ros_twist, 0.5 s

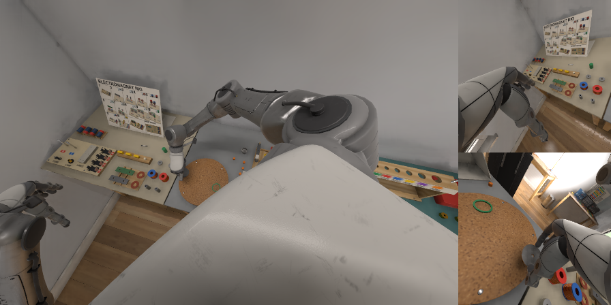R 505 -91 62, 3 4 -100, -71 71 1, 29, tips 15 20 123, 16 80 124, 7 48 68, -11 47 60. L 498 235 392, 0 0 -100, -100 0 0, 104, tips 9 10 133, 25 -112 135, 6 -113 135, -11 -113 131. Base. Head -44 60. Camera 104 -46 840, 36 -35 -87, -69 -72 0

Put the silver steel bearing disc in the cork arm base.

right_twist: {linear: {x: 0.000, y: -0.002, z: -0.004}, angular: {x: 0.00, y: 0.00, z: 0.00}}
right_gripper: {position: 0.014}
right_thumb: {thumb_x: 0.000, thumb_y: 0.000, thumb_z: 0.000}
right_index: {index_x: 0.000, index_y: 0.000, index_z: 0.000}
right_middle: {middle_x: 0.000, middle_y: 0.000, middle_z: 0.000}
right_ring: {ring_x: 0.000, ring_y: 0.000, ring_z: 0.000}
left_twist: {linear: {x: 0.000, y: 0.000, z: 0.000}, angular: {x: 0.00, y: 0.00, z: 0.00}}
left_gripper: {position: 0.104}
left_thumb: {thumb_x: 0.000, thumb_y: 0.000, thumb_z: 0.000}
left_index: {index_x: 0.000, index_y: 0.000, index_z: 0.000}
left_middle: {middle_x: 0.000, middle_y: 0.000, middle_z: 0.000}
left_ring: {ring_x: 0.000, ring_y: 0.000, ring_z: 0.000}
cmd_vel: {linear: {x: 0.000, y: 0.000}, angular: {z: 0.000}}
head: {pan: 0.00, tilt: 0.00}
